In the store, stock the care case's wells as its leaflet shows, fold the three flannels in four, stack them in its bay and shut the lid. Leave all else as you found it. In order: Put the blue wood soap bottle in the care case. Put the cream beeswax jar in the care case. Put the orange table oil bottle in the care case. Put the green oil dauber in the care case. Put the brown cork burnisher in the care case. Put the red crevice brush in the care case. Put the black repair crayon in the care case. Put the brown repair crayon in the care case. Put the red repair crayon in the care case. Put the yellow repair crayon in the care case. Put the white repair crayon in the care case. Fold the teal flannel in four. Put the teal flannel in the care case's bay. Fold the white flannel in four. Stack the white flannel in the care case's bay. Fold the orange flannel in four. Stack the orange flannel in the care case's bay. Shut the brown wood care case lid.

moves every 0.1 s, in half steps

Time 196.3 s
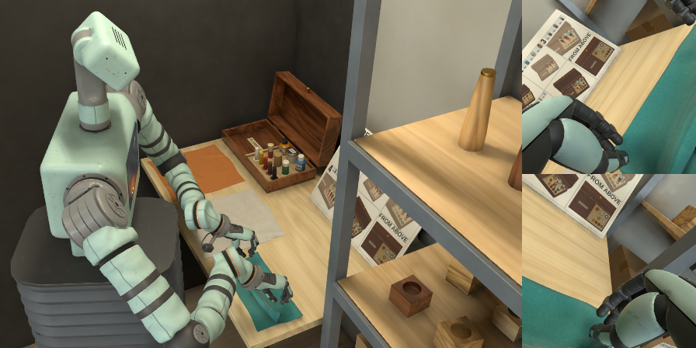C536 R514793518514599508599485507007t513529605i518550605m503547605e465740441 L493793560515599506403516481005t513471604i518453605m503453605e434758621

R511500512489490515500t500507498i500496499m500497499 L517502499492506516500t500494499i500505499m500502499e527488509
R509500511491492514500t500502500i500498500m500499500 L515502501493504515500t499499500i500501500m500500499e525488506
R508500509491492514500t500506498i500496499m500498499 L513500500493504515500t499499500m500499500
R504500506494494511500t501513495i499492497m501496498 L510498501494502511500i500498500
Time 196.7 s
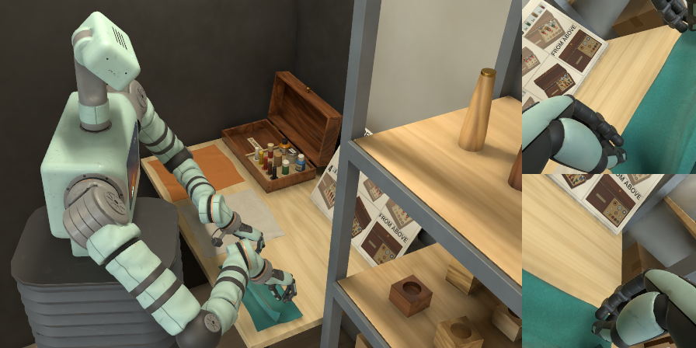C536 R516794520503600501599497514000t513534603i518546605m503546604e471737445 L496794559503600501401503484002t513468604i518454605m503453605e438756623

R502498505496496507500t500499501i500500501m500501501 L506498500497502508500
Ri500502501m500502501
Rt500495502 L498498499499500502500
hold
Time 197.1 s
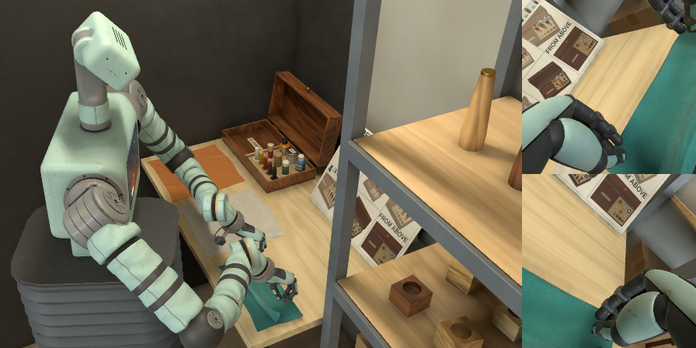C536 R516794520501600500599499515001t513533605i517547605m503547605e472736446 L497794559500600500401500484002t512468604i518453605m503453605e439756622

hold
R496502499 L496502499
R492508497 L492506497
R489512496 L489510496
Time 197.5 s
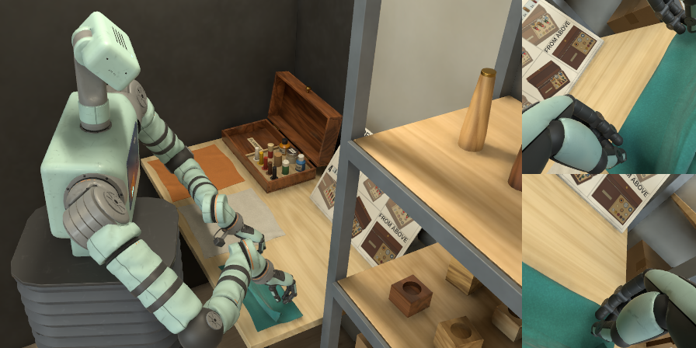C536 R516796520501600500599499515002t513532605i518547605m503547605e472737446 L496796559500600500401500484002t512468604i518453605m503453605e439756622

R487514494502500501500 L487514495
R485516493501500503500 L485516493
R485514493e496502494 L484516492
R482510492e496500492 L482510492
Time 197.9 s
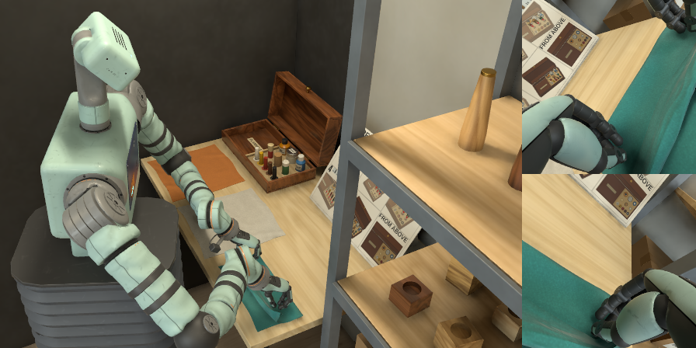C536 R513799518500600500599500515002t513532605i518547605m503547605e470738444 L493800557500600500401500484002t512468604i518453605m503453605e437757622

R480506491 L480506491
R478502490 L479502488
R476500490 L477498488
R477498488 L476498490
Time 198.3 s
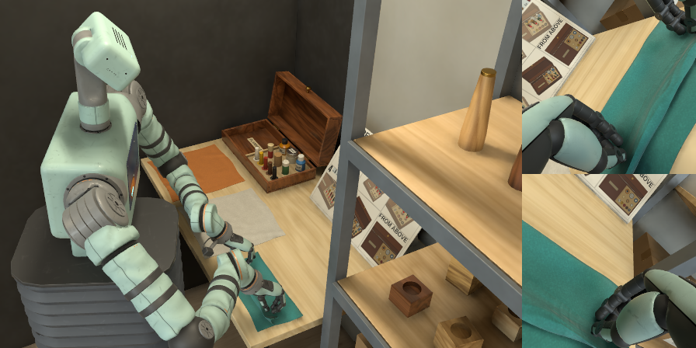C536 R508800516500600500599500515002t513532605i518547605m503547605e468739442 L488800555500600500401500484002t512468604i518453605m503453605e434759620

R477496488 L478498490e494502498
R476498490 L478498490
R478498490 L476498490
R476498490 L476498490
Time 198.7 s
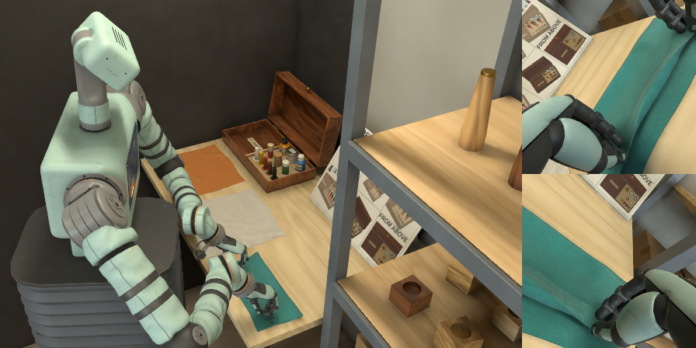C536 R503800513500600500599500515002t513532605i518547605m503547605e465739439 L483800553500600500401500484002t512468604i518453605m503453605e432760619

R476498490 L476498490
R477498488 L476498490
R477496488 L478496490
R480490491 L480490491
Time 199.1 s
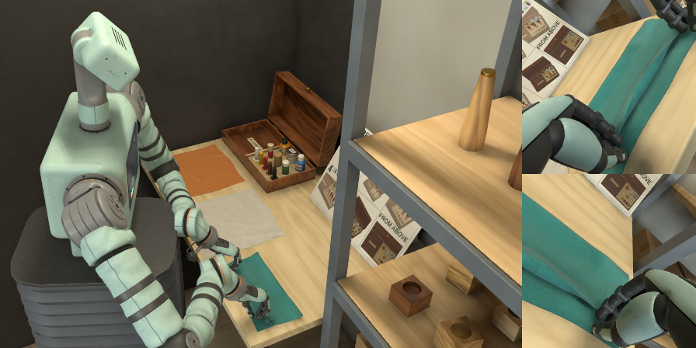C536 R498800511500600500599500515002t513532605i518547605m503547605e461740436 L479800550500600500401500484002t512468604i518453605m503453605e428762617

R481484494 L482484492
R484480492e499492489 L485480493
R487478494 L487478495
R491480497 L489480496
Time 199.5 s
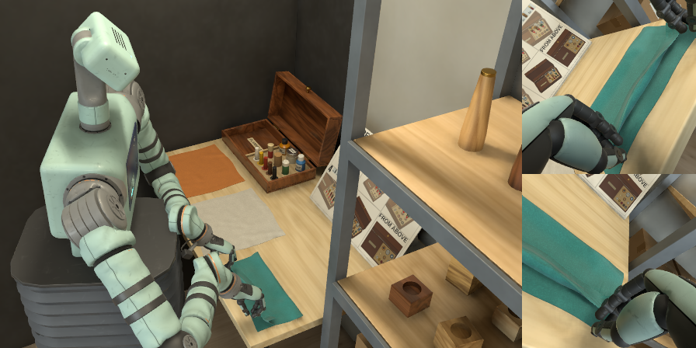C536 R495796509500600500599500515002t513532605i518547605m503547605e460738433 L476796549500600500401500484002t512468604i518453605m503453605e425763615

R491482497 L491482497e499500496
R492484497 L492484497
R494488500 L494488498
R496492501
